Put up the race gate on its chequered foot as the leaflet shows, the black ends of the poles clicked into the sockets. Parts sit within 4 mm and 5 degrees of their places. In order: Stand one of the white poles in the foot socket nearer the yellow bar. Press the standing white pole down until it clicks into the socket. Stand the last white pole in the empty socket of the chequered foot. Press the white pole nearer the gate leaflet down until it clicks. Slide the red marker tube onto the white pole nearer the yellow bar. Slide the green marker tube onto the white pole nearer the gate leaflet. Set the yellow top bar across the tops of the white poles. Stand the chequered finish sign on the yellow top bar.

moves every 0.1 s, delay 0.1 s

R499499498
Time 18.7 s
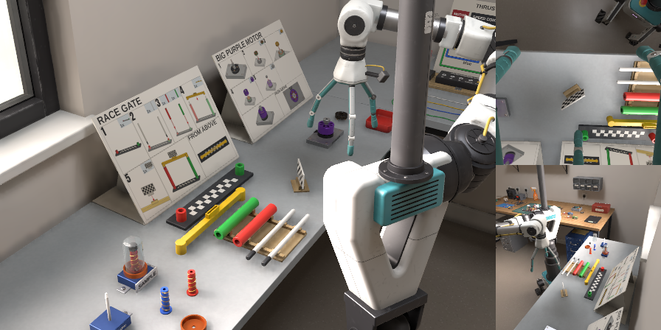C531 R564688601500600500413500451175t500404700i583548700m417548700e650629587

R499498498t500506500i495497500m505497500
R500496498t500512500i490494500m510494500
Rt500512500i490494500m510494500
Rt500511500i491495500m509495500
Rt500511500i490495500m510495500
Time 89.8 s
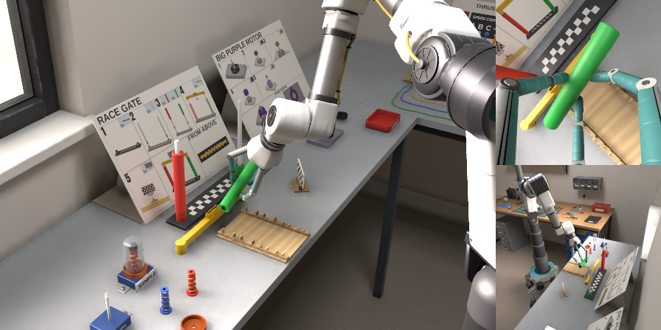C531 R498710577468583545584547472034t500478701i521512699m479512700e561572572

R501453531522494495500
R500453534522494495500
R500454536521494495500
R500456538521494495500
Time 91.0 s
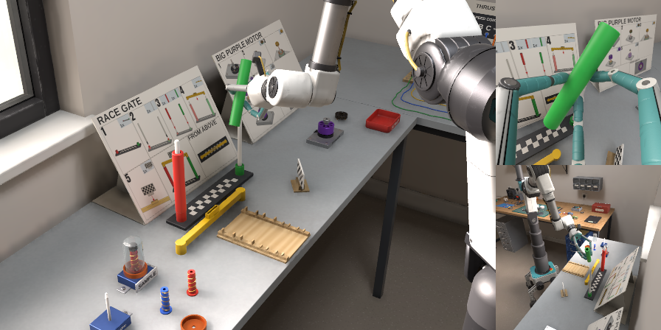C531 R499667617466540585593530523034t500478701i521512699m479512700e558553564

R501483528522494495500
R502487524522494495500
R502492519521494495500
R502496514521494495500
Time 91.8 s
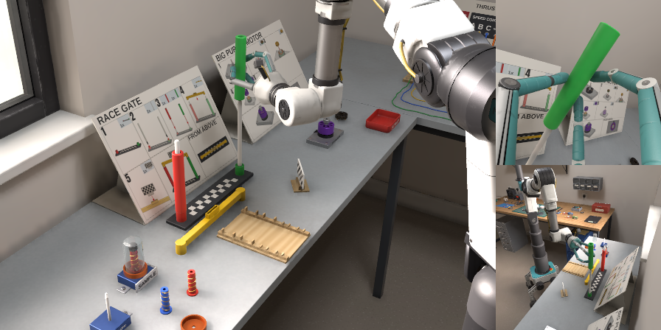C531 R498658632457503590590502543034t500478701i521512699m479512700e551566567

hold
hold
R501499499
R501500500
R500501501499500499500
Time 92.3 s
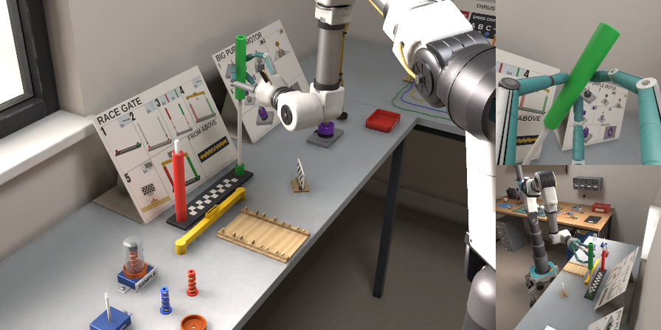C531 R499658632455500589589500545034t500478701i521512699m479512700e551568568

R500502501
R499503501498500499500
R500504500
R500505500
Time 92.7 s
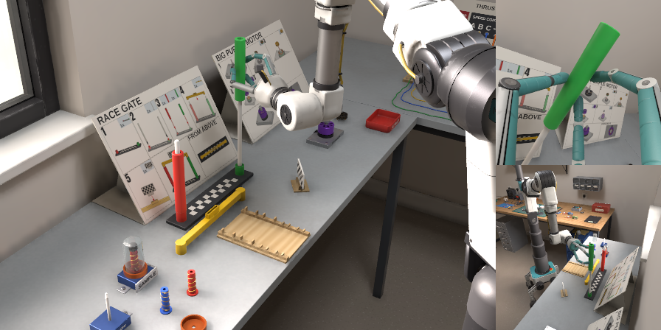C531 R498659633455502589589500545034t500478701i521512699m479512700e551568568

R501505499
R501505499
R501505499
R501504499
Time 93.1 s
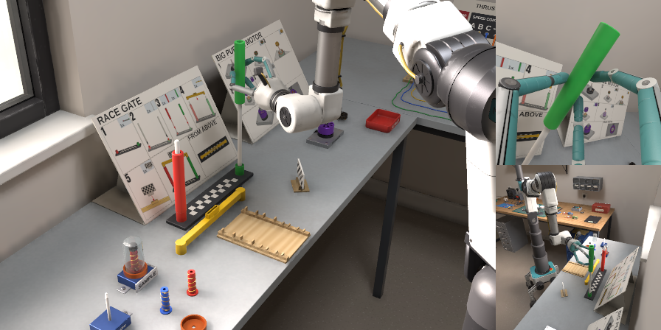C531 R498661633455502589590500545034t500478701i521512699m479512700e551570568

hold
hold
hold
R501506499
R501516499
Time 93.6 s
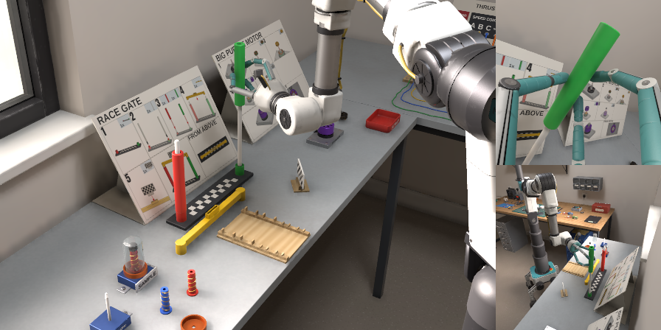C531 R498663633455502589589500545034t500478701i521512699m479512700e550571569

R501531499
R501542499
R501550499
R501553498
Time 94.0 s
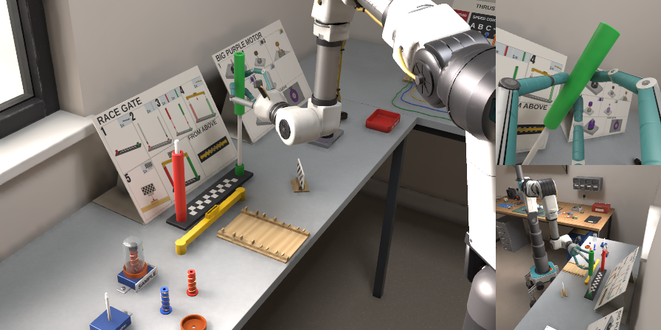C531 R498671633455502589590500545034t500478701i521512699m479512700e551580571

R501554498
R501555498
R501554498
R501551498
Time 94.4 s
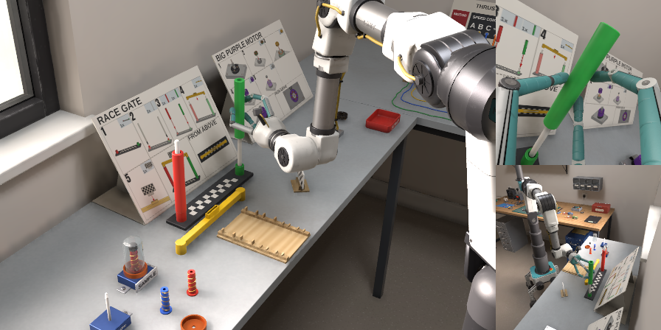C531 R498687633456502590590500544034t500478701i521512699m479512700e553600573

R501544498
R501536498
R501524498
R501515499
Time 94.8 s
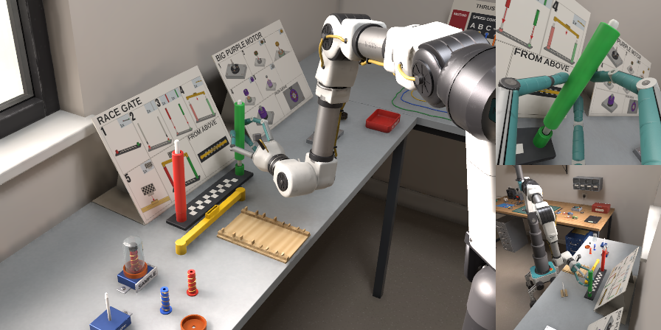C531 R498706633456502590590500544034t500478701i521512699m479512700e557617572

R501507499
hold
hold
hold
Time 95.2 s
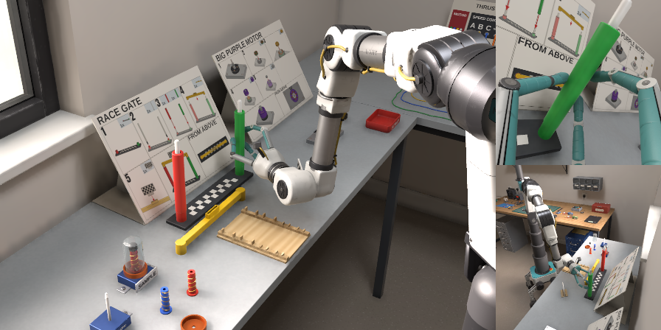C531 R498710633455502590590500545034t500478700i521512699m479512700e557621572

Rt500503499i500500501m500500499
Rt500501500i499500500m499500500
Rt500499500i501500500m499500500
Rt500498500i502500499m498500500
Rt500498500m498500500
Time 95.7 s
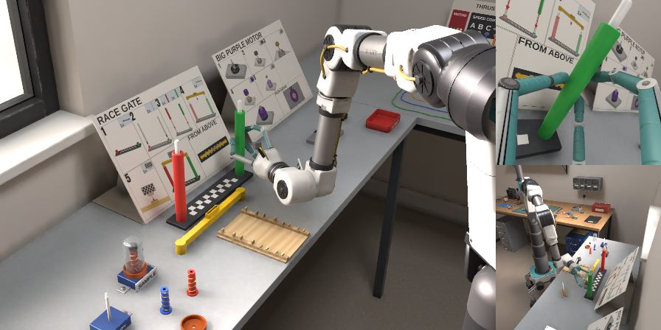C531 R498711633455502589589500545036t500477701i521514700m479514700e557621572

Rt500497500i503501500m497501500
Rt500493499i506503500m495502500
Rt500494499
Rt500497499i502501500m499500500
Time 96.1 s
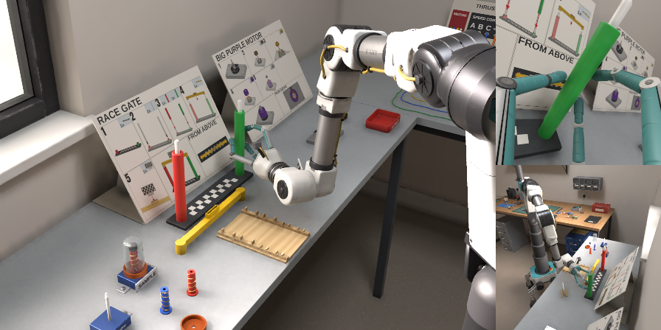C531 R498711633455503589589500545045t500472700i525515699m475515700e557621572

Ri499499501
Rt500501500i498498501
Ri498499500
R502498498
R504498495
R508498488
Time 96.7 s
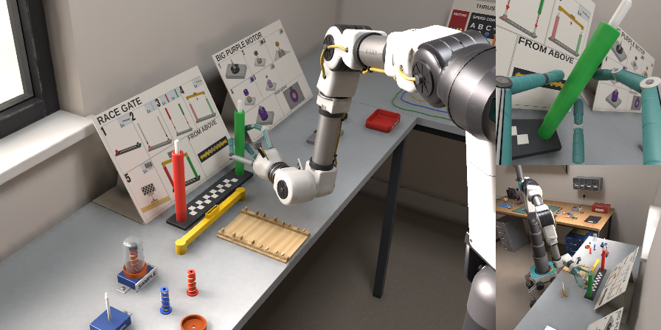C531 R498710632455502589589500545047t500470700i526515700m474515700e557621572

R513498478
R515498471497502500500
R514497470494503500500
R510496474489506501500
